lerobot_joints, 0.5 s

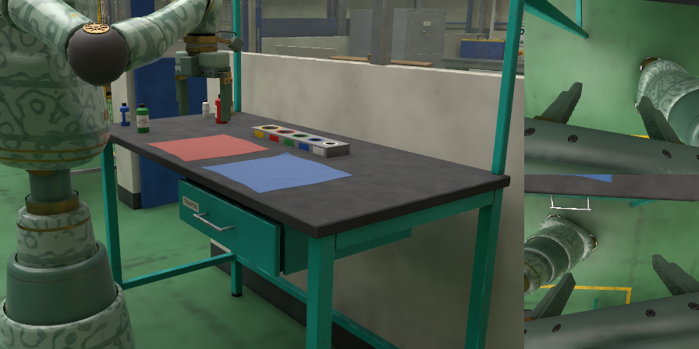R joints 59 53 -53 123 127 -136 68, 384 -247 1059, 1 0 -100, 70 -71 1, 110. L joints -67 5 49 121 75 -76 1, -29 486 852, 10 3 -99, 35 -94 0, 81. Torso joints 413. Base. Camera 390 -1403 1242, 9 96 -26, 100 -10 0
{"right_j1.pos": 58.5, "right_j2.pos": 52.8, "right_j3.pos": -52.6, "right_j4.pos": 122.9, "right_j5.pos": 127.1, "right_j6.pos": -136.4, "right_j7.pos": 67.6, "right_grip.pos": 100, "left_j1.pos": -66.5, "left_j2.pos": 5.1, "left_j3.pos": 49.3, "left_j4.pos": 120.9, "left_j5.pos": 75.1, "left_j6.pos": -76.2, "left_j7.pos": 1.0, "left_grip.pos": 74, "t1.pos": 413.5, "forward.pos": 0.0, "left.pos": 0.0, "turn_left.pos": 0.0}

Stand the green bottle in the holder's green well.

{"right_j1.pos": 58.3, "right_j2.pos": 52.7, "right_j3.pos": -52.6, "right_j4.pos": 122.8, "right_j5.pos": 126.9, "right_j6.pos": -136.4, "right_j7.pos": 67.4, "right_grip.pos": 100, "left_j1.pos": -66.8, "left_j2.pos": 5.9, "left_j3.pos": 71.6, "left_j4.pos": 126.5, "left_j5.pos": 96.6, "left_j6.pos": -99.7, "left_j7.pos": 23.1, "left_grip.pos": 71, "t1.pos": 414.6, "forward.pos": 0.0, "left.pos": 0.0, "turn_left.pos": 0.0}
